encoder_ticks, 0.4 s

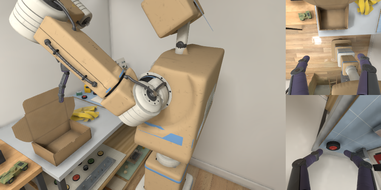R joints 72 60 -111 62 -36 -28 63, 442 -684 45, 32 -55 -77, 87 50 0, 57, tips 0 -37 146, 0 36 146. L joints 135 20 -108 99 -84 41 -106, 365 187 377, 0 0 -100, 0 -100 0, 126, tips 0 75 146, 0 -74 147. Torso joints 607. Base. Camera -159 603 690, 42 -78 -46, -87 -48 3
2868,2729,790,2753,1635,1724,2767,57,0,-37,146,0,36,146,3588,2279,822,3171,1097,2516,842,126,0,75,146,0,-74,147,607,0,0,2048

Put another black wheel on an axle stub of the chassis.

2821,2684,790,2663,1679,1764,2755,57,0,-37,146,0,37,147,3588,2279,822,3172,1096,2516,843,126,0,75,146,0,-74,147,607,0,0,2048
